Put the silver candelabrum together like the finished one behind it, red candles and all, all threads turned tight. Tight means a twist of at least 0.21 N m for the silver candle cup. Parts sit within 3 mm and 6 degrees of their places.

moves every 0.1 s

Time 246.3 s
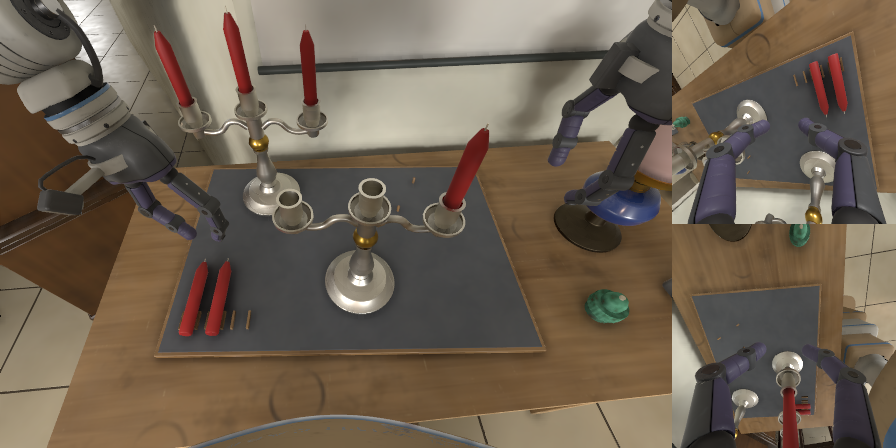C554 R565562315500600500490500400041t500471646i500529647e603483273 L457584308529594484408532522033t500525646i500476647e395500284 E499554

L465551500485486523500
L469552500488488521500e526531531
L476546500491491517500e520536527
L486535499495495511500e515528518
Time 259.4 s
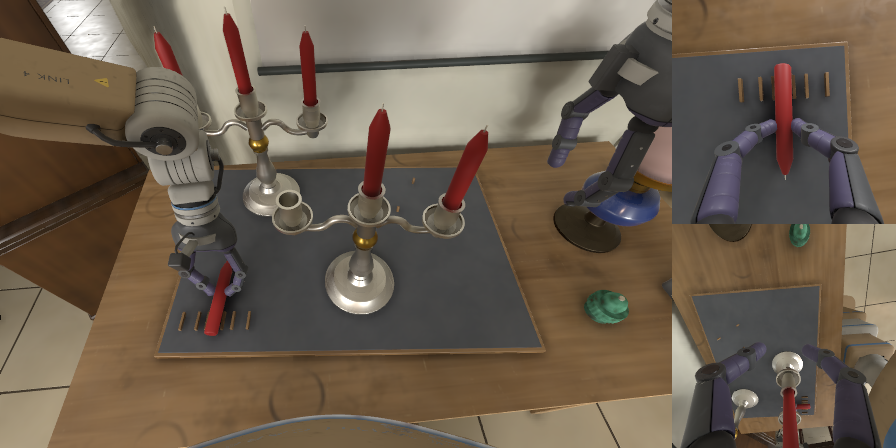C554 R565563314500600500490500400041t500471646i500529647e603483273 L452624308500594466400500501014t500516646i500485646e417527304 E499554

L501474499501503495500
L503458499502510486500e477474488
L506446500504518476500e465468480
L509441501507525468500
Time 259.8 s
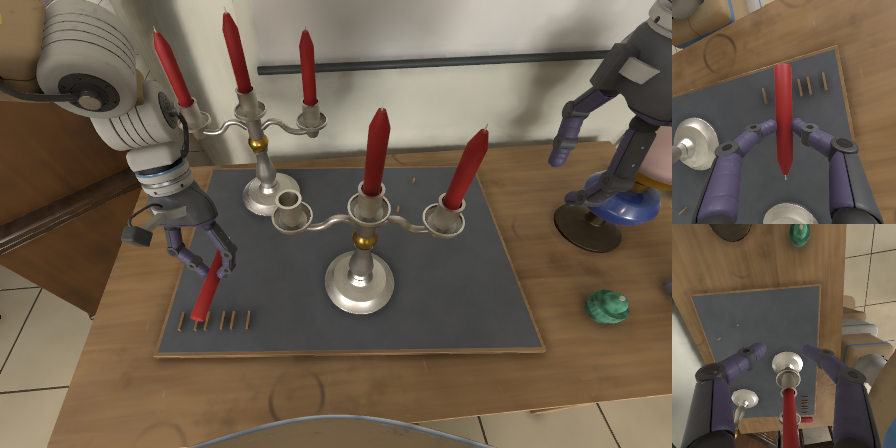C554 R565562314500600500490500400041t500471646i500529647e603483273 L454605309518593469405525521014t500516646i500485646e406516298 E499554

L510440501511529462500
L510445500516528462500
L511447501520527461500
L512450501524525463500
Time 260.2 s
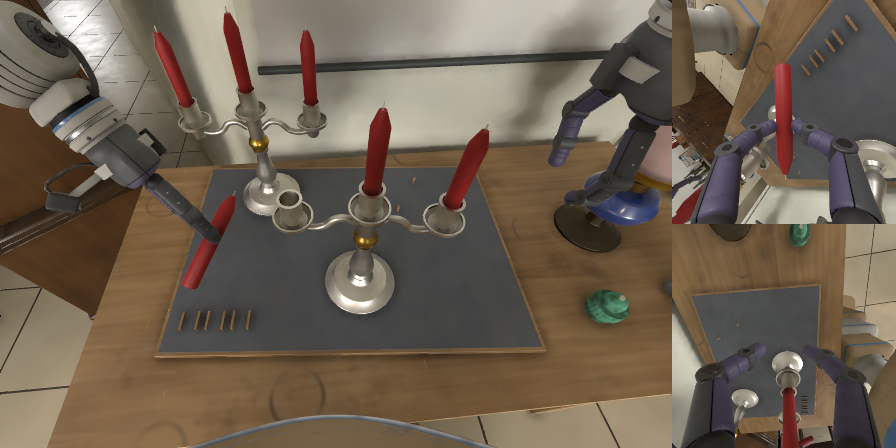C554 R565562314500600500490500400041t500471646i500529647e604483273 L460581310556579477448556565014t500516646i500485646e386512284 E499554

L514450502527523465500
L519451502531520466500e476514477
L525452503533518467500
L531457504532513471500
